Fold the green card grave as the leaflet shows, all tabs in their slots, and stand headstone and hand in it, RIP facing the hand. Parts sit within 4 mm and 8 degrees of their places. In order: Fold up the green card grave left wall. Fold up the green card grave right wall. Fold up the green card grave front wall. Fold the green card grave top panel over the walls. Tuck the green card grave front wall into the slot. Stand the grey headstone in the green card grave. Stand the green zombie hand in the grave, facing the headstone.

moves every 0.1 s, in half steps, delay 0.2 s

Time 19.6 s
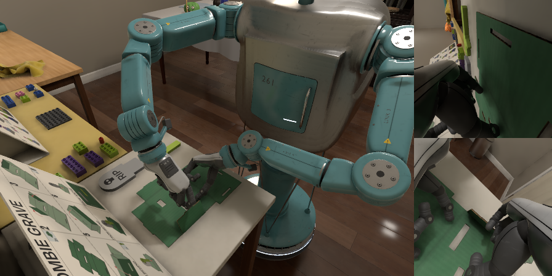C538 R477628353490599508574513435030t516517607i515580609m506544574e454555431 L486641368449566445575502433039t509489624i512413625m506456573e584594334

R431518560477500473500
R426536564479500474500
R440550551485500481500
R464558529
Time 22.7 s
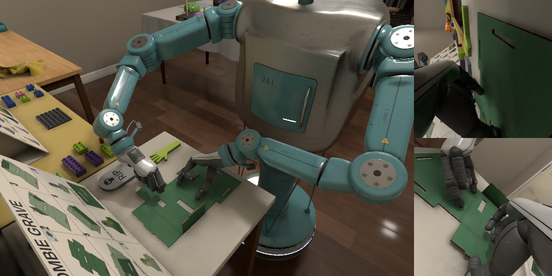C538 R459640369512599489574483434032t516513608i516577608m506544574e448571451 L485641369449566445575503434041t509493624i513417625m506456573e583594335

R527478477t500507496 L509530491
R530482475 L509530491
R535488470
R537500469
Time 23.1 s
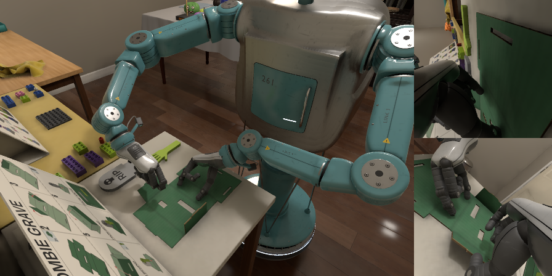C538 R462634366512599488574483434027t516519606i516577608m506544574e447568450 L486641368449566445575502434041t510492624i512415625m506456573e584594334

R536510468
R532518471t500497501
R528526474
R524532478t500495502
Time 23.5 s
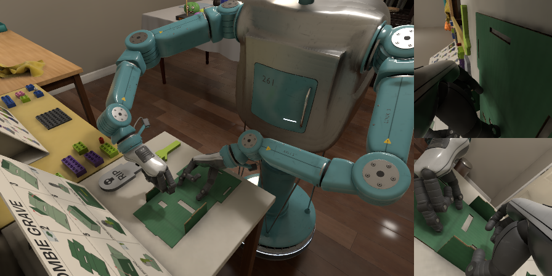C538 R469633360512599489574483435023t516523604i516577608m506544574e449568445 L487641368449566445575502434040t509490624i512414625m506456573e584594334

R519532480t500496501
R514532485t500496501
R510530489
R504526493
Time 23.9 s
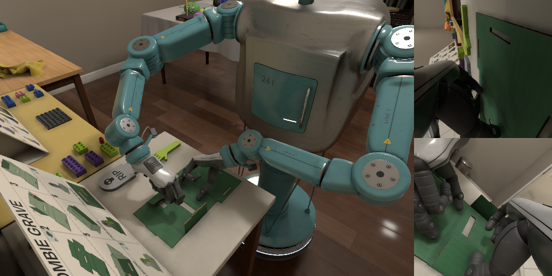C538 R473639356513599489574483435028t516518606i516577608m506544574e451572441 L486641368449566445575502434040t509490624i512414625m506456573e584594334

R499518497t500498500
hold
hold
hold
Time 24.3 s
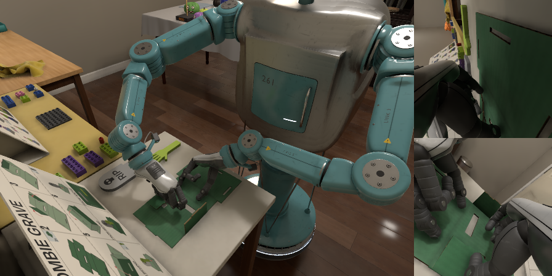C538 R474641356513599489574483435029t516517607i516577608m506544574e452573440 L486641368449566445575502434040t509490624i512414625m506456573e584594334

Rt499498500
hold
Rt499499500
R498510499
R498502499
R498488499
R496472500
R492458503
R496450500
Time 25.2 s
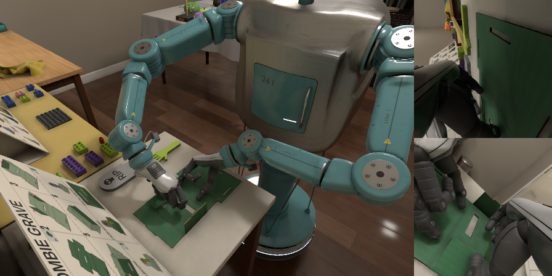C538 R474639356513599489574483435030t516516607i516577608m506544574e451571441 L486641368449566445575502434040t509490624i512414625m506456573e584594334

R501450494
R492462480505500504500
R480478468509500509500t501501500
R472486453514500513500
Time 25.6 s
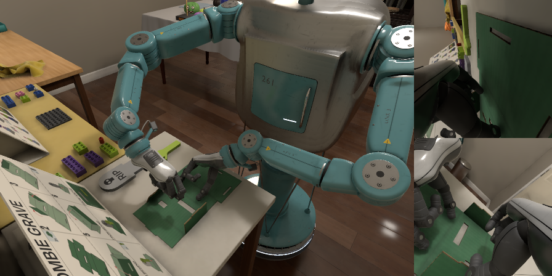C538 R474629355512599489574483435030t515516607i516577608m506544574e450565441 L486641368449566445575502434040t509490624i512414625m506456573e584594334

R467486448514500516500
R472484453513500515500
R479488465510500512500
R487496480
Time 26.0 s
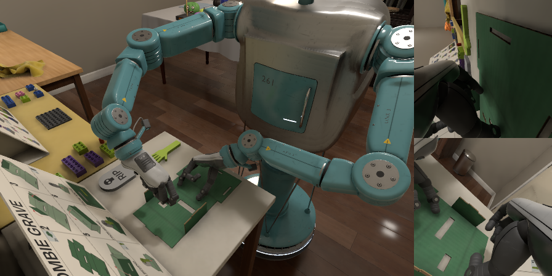C538 R468625347503600498575496434029t516517607i516577608m506544574e457561427 L486641368449566445575502434040t509490624i512414625m506456573e584594334

hold
hold
hold
hold
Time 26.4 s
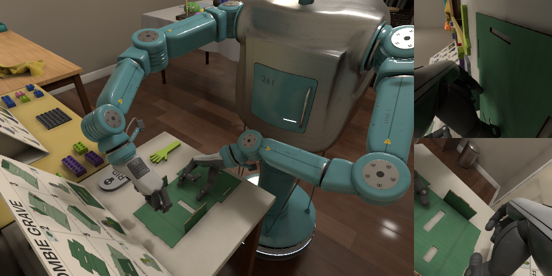C538 R466624344499600501575501434029t516517607i516577608m506544574e459560424 L486641368449566445575502434040t509490624i512414625m506456573e584594334

hold
R496504498
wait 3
R495508497504508502500
R493514496505516503500
R490520493506524505500
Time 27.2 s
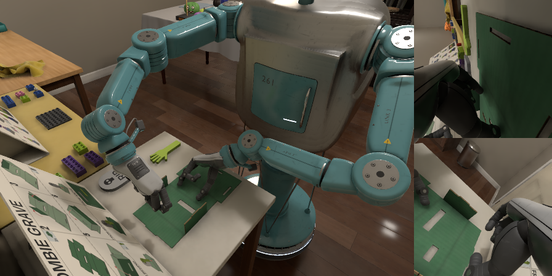C538 R465625343498600502574502432029t516517607i516577608m506544574e459560424 L486641368449566445575502434040t509491624i512414625m506456573e584594334

R487522491508530506500
R484526492510534507500
R486528493510534507500
R485536490508534506500
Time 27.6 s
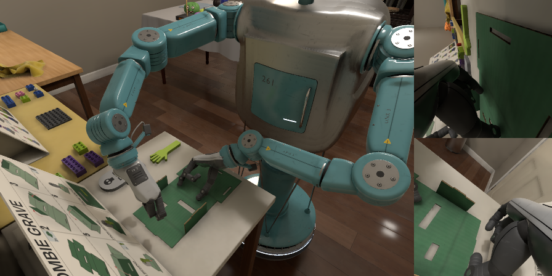C538 R463629343495600508558510419029t516517607i516577608m506544574e459559423 L486641368449566445575502434040t509490624i512414625m506456573e584594334

R486544488506532505500
R487552489505526503500
R491554491504518502500
R495546493
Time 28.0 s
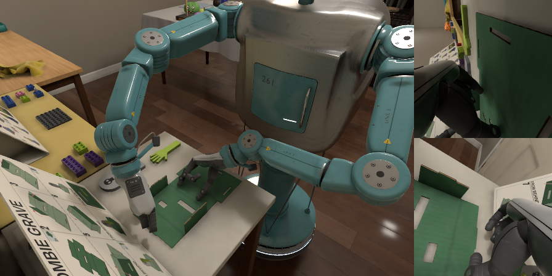C538 R461637341494599515538516409029t516517607i516577608m506544574e462561420 L486641368449566445575502434040t509490624i512414625m506456573e584594334

R497534496500504500500
R500518500 L502528492
R504508506
R507508512 L501528489
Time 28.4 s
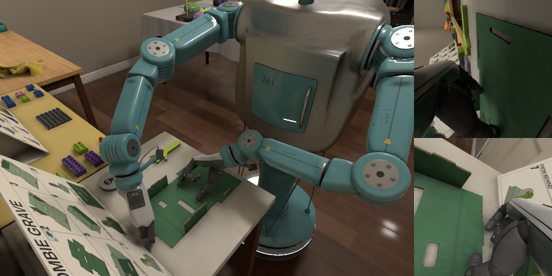C538 R460643340495599515534516407028t516517607i516577607m506544574e464565419 L486641368449566445575502434040t509491624i512414625m506456573e584594334

R510508516 L499528488
R509504513
R509502509
R510500507503496499500i501495500
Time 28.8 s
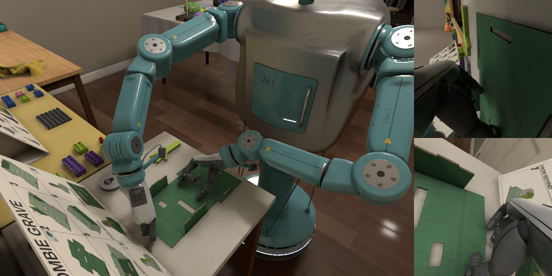C538 R461643342494599514533515407031t516517607i515581608m506544574e462563421 L486641368449567446574502433041t509492624i512415625m506456573e584594334

R508496506i501494499
R506492505i501493499
R506490505i501492498 L501528489
R506488505503490499500i502491498 L503528490
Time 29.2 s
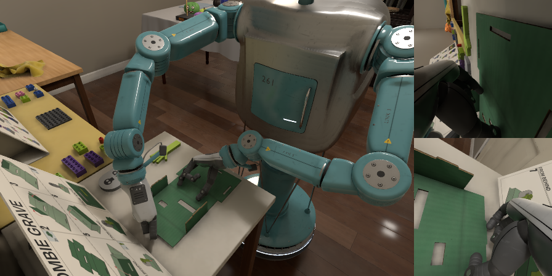C538 R461641342494599515533516407031t516517607i515582609m506544574e461561422 L486641368449567446574502433041t509492624i512415625m506456573e584594334

R507486508503484499500i502490497 L504528493
R510484512501480498500i502489497
R512486517501476498500i502489497 L504528493
R515490523503470499500i502489497 L504528493
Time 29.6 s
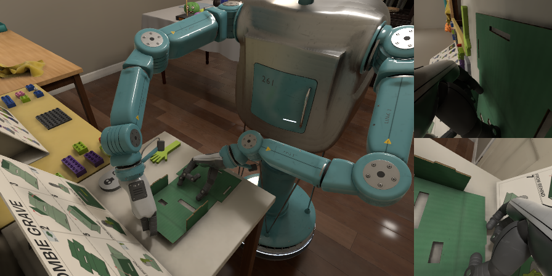C538 R462637342493599514539515409031t516517607i515581608m506544574e460559422 L486641368449567445574502433041t509491624i512414625m506456573e584594334

R517494528504466500500i502488497
R521498530505466498500i502487497
R517504528504466500500
R508510515500468504500i502487497
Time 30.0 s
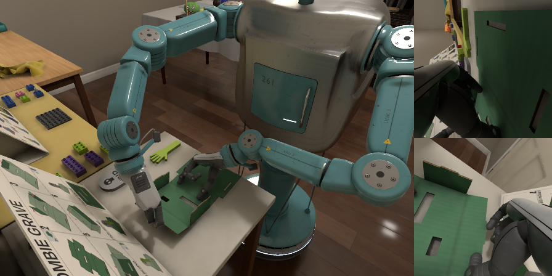C538 R463633345491599512555515418030t516517607i516580608m506544574e459558424 L487641369449567446574502433043t509492624i512411625m506456573e584594334

R487508496490472511500
R478510482488478512500i501495499
R477508475488482512500i501499500
R483508472488484507500i500501500
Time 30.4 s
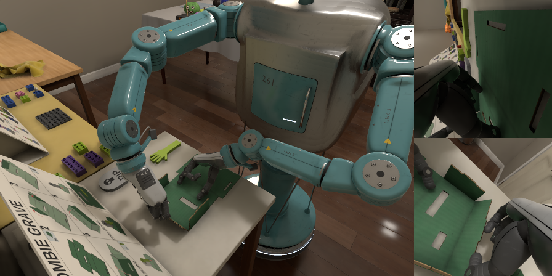C538 R463634345484599505568515428025t516517607i517569605m506544574e459560424 L487641369449567446574502433043t509492624i512411625m506456573e584594334

R490510471486488502500i500503501
R494510471487490498500i499506502
R495510473488492497500i499507502
Ri499505501
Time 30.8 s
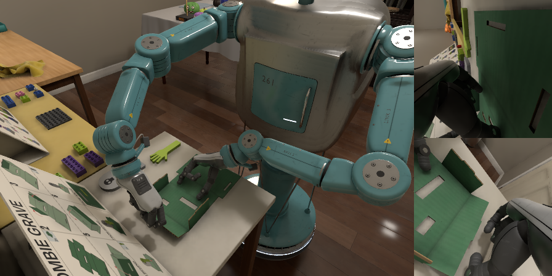C538 R460635339481598494574510434026t516517607i517572606m506544574e462565421 L487641369449567446574502433043t509492624i512411625m506456573e584594334

R496506494498498499500
R497502496
hold
hold
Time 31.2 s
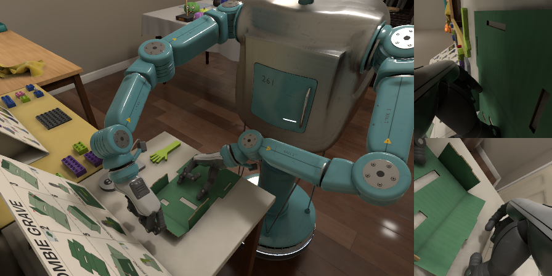C538 R460636337482598491576507435028t516517607i516577607m506544574e464566420 L487641369449567446574502433043t509492624i512411625m506456573e584594334

R499506497 L499518488
R499512497499498497500 L496508489
R501516498500496496500 L495500488
R504516497500496496500 L495496493500496496500
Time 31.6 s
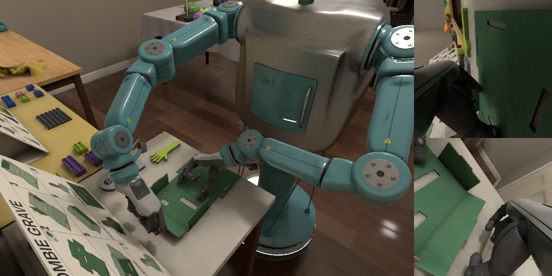C538 R460637336483598490576507436028t516517607i516577607m506544574e464567420 L486641369450567446574501433043t510491624i513411625m506456573e583594334

R506516496500496496500 L500492504499492497500e487494503
R505516498500496496500 L505488516499488497500
R504516500502496496500 L506492519500490500500t501501500i500499500m500500501
R504516500502496496500 L505504513500490500500i500499500
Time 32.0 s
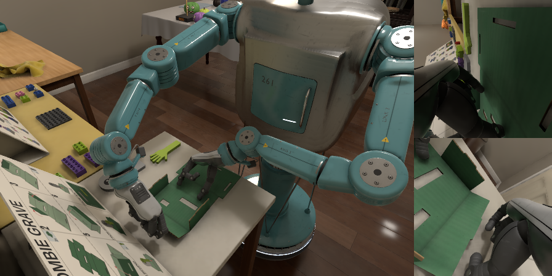C538 R461640336487599490578504438028t516517607i516577607m506544574e467570417 L487639369454568443578500437043t515493624i515414626m506456573e581593334

R505514498500498496500 L505514504
R503514499499498497500 L504522502
R503514499501498498500 L506526501
R503510499501498498500 L508532497
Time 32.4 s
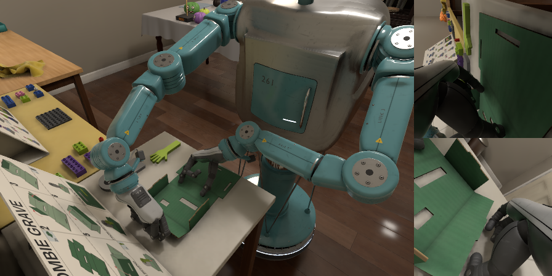C538 R462643336489599490580502440028t516517607i516577607m506544574e472573414 L487640371456568441580500441044t514494624i514413625m506456574e581595337

R503508499
L506528496t506501500i504500500
Lt508501501
Lt509501501i505500501
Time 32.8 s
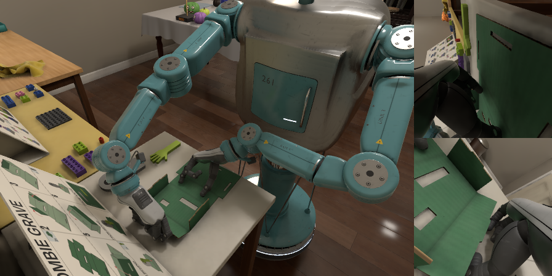C538 R463644336490599490580502440028t516517607i516576607m506544574e475574412 L488641371455566440581502441044t510493624i512412625m506456574e582597337

Lt510501501i505501501
R499502497 Lt511501501i506501501
R503502499500498500500 Lt512502501
R506498501i499501501 Lt513502501i507501501
R505492507501500498500 Lt514502501
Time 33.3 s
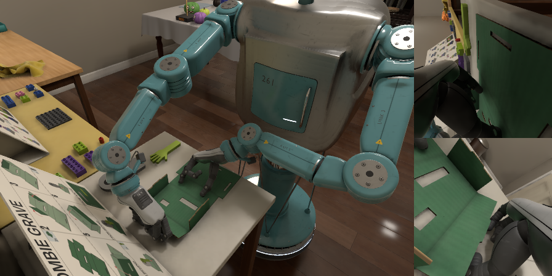C538 R463644336490599490581502441028t516517607i516576607m506544574e475574412 L488641371455566440581501441044t510493624i512412625m506456574e582597337

R508486511504500497500 Lt515502500i508501501
R509484513504500495500 Lt516502500
R512486517504500495500t499500500i500500499 Li508501501
R516488521507500495500 Lt516501500
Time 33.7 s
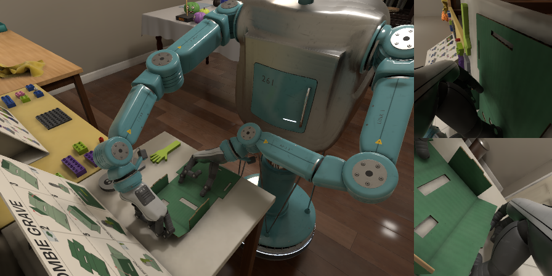C538 R465641338492599491581502441029t516517607i516577608m506544574e468571417 L488640371455566440581501441044t512493624i514413625m506456574e582597337

R517492524507498495500i500499499 Li508501501
R519500525507498495500
R517506524507498495500t501500500 Lt515501500
R516506521507498495500
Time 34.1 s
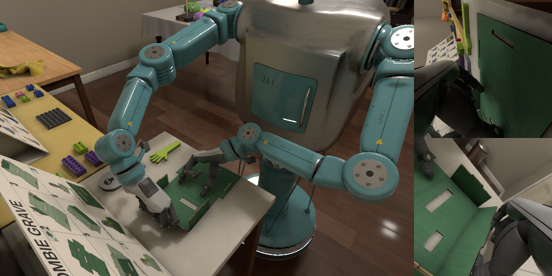C538 R468639342495600495580501441029t515517607i516577607m506544574e463569422 L488640371455566440580501441044t513494624i515413625m506456574e582597337

R514498518506498496500
R511484514506498496500 Lt514501500
R510470516
R514466520e476464522
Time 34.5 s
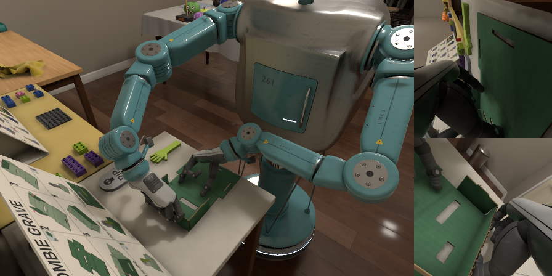C538 R471637346498600500581501441028t515517607i516577607m506544574e460567424 L488640371454566440580502441044t513494624i515413625m506456574e582597337

R518464527e472460529
R524464534t503499500i500499501e471464532
R529468541
R532474544t503499500
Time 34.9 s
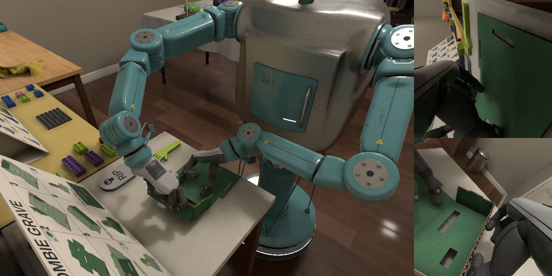C538 R474628350498600500581501441028t514517607i516577607m506544574e455560430 L488640371454566440580502441044t513494624i515413625m506456574e582597337

R534484548t504499500 Lt513500500
R533492550
R532500549
R530508544
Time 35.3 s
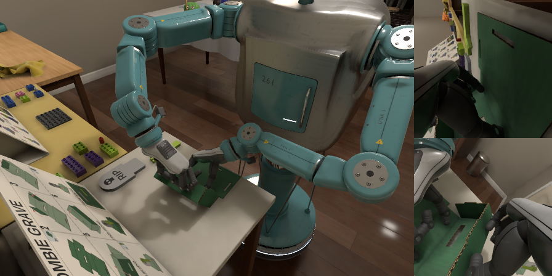C538 R481622359499600499581501441029t516517607i516576607m506544574e450553438 L488640371454566440580502441044t513494624i515413625m506456574e582597337

R524514536i500501502
R517516528t501500499
R505514513t500500499 L507530499
R487512489 L505528498t512500500
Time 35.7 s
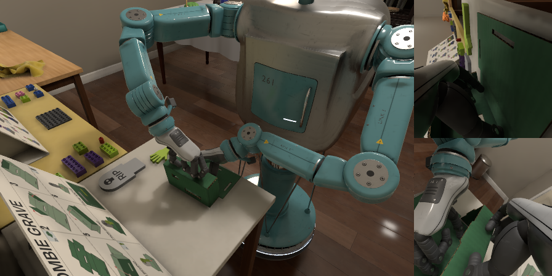C538 R487621367499600500581501441028t518517607i516576607m506544574e448550443 L488640371454566440580502441044t513494624i515413625m506456574e582597337

R473512469i499502502 L505524498
R466514456t499499500 L503522499i506501500
R462520455t498500500 L503518499
R464528456 L502516501
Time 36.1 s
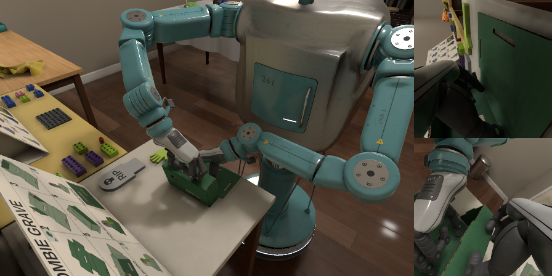C538 R483621362499600500581501441028t518517606i516576607m506544574e449552440 L487640371455566440580502440044t514494624i516413625m506456574e582596337

R467528459 L502512501t509500501i504501501
R471522464i499502502 L502510501
R472518462502500501500 L500506500
R469520454502502501500t500499500 L497502496t506499500
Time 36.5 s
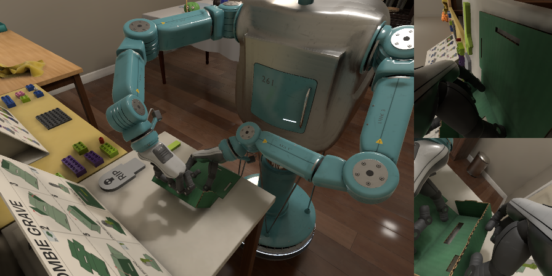C538 R476625353499600500581501441028t516517606i516577608m506544574e453557433 L487639370455567441580501440045t517494625i518413626m506456574e581596337

R467520450499506502500i500500499 L488502483i501500500
R467514455499506502500t500501500i500499500 L476502466t503498499
R468510462499506502500t500504499i500497499m500500497 L467504457501502498500i499500500
R470510465499508502500t500501500i500500499m500499500 L468504462502506501500t500499500i497499500e490476488
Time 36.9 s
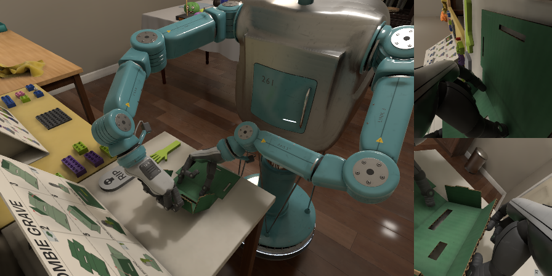C538 R469628344499600501579501439029t516517607i516578609m506544574e460562423 L485639367456568441580500441044t520494625i520414626m506456574e580594336

R474512472499508502500t500499500i500499498m500500501 L472504466500508500500t500499500i498499500
R478514476500506500500i500500499 L476504468500508500500t499499500i497500499
R488520483 L477502473t499499500
R501532494 L482502478502504501500t498499500i498500500
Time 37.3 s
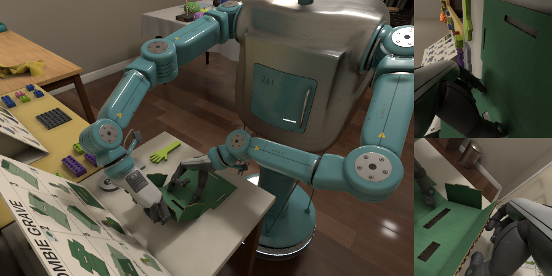C538 R464630338499600501576501435028t516518606i516577607m506544574e470565414 L479639360454568443578499437044t519493624i517413626m506456574e578589334

R504530500 L485500486502504501500
R502518501 L491500491500504500500t498499500
L504498502t498500500
Re495500506 L522496520
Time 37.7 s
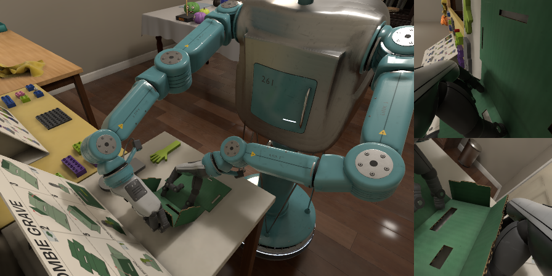C538 R464635337499600501576501435028t516517606i516577607m506544575e477569409 L476639357452568444576500435043t517493624i515413626m506456574e577587333

L543492544t498501501
L566488566
L580492577t499501500e531528504
Re493498505 L583500581e528532511
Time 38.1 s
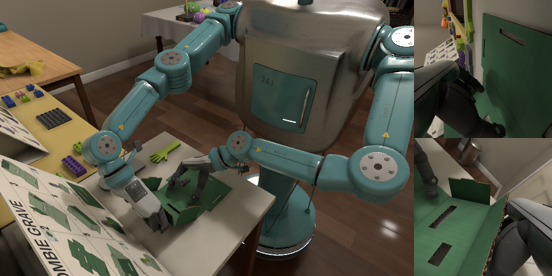C538 R464635337499600501576501435028t516517606i516577607m506544575e477569409 L484637365452568445576500435044t515494625i515413626m506456574e581590332

L572506571
L555514556
L534518535
Re489498508 L517520515
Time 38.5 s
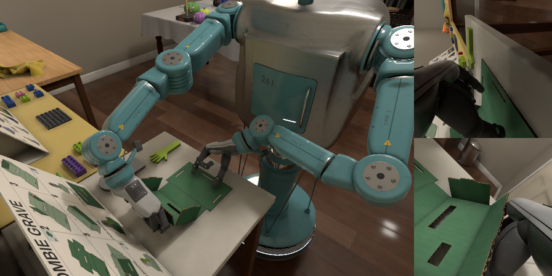C538 R464635337499600501576501435028t516517606i516577607m506544575e477569409 L499638380452568445576500435045t515494624i515413626m506456574e586597335

Re489498508 L507522504
Re496498505 L505524498t501500500
Re501500503 L506526496
Re501500503 Li503500500
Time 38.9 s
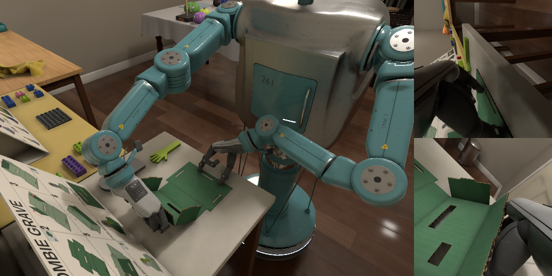C538 R464635337499600501576502435028t516517606i516577607m506544575e476569410 L501640382451567444576500435045t512494624i513413625m506456574e588600337

Lt506500501i504500500
Lt508500501
Lt509500501i505501501
Rt501499500 Lt510500501i506501501
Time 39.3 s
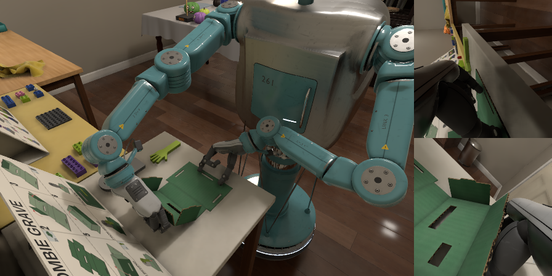C538 R464635337499600501576501435028t516517607i516577607m506544575e476569410 L501641382451567444576501435044t510494624i512412625m506456574e588600337

Lt511500501
Lt512500500i507501500
R501500498 Lt512500500i507502501
Lt513500500
R498500499 Lt513500500i507502501
Lt514500500i507502501
hold
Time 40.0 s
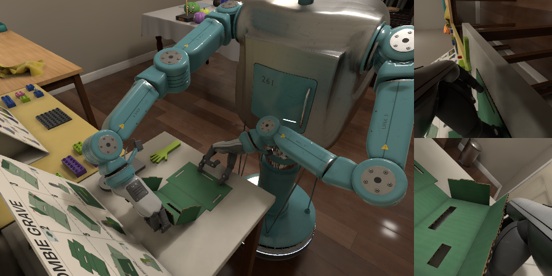C538 R465635337499600501576501435029t517517607i516577607m506544575e475569410 L501640382451566444576501435045t512494624i514412625m506456574e588600337

R498500499 Lt514499500
R504496506 Li506502501
R513490520
R517484528t499500500 Li506503501
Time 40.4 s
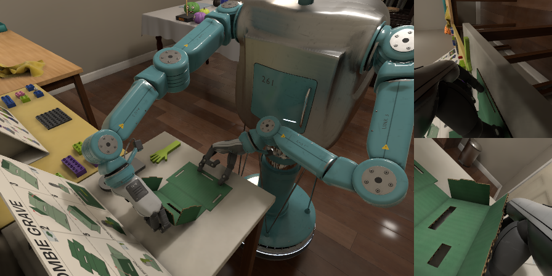C538 R465634338499600501576502435029t517517607i516577607m506544575e472568412 L501640382450566444576501435045t513494624i515412625m506456574e588600337

R522482528 Lt513499501
R523480527 Lt513498501
R525478530
R528478534
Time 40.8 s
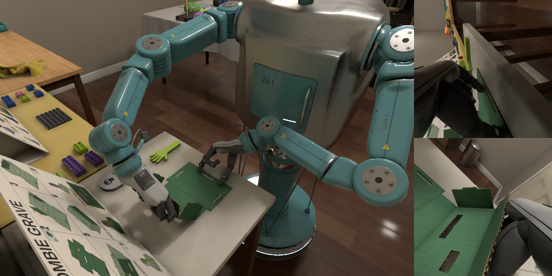C538 R469630343499600501576502435029t516517607i516577607m506544575e460562423 L501640382450566444576501435045t513494624i515413626m506456574e588600337

R531482537 Lt512498500
R532484538500498500500
R535486542e477480538
R537488543e480482537 Lt511497500
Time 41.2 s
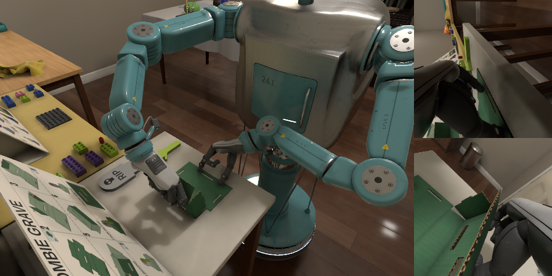C538 R476626351498600501576502435029t516517607i516577607m506544575e453556431 L501640382450566444576501435045t513494624i515413626m506456574e588600337

R537490543t501500500
R537494543
R532498538
R530504535t502500500 Li506503500
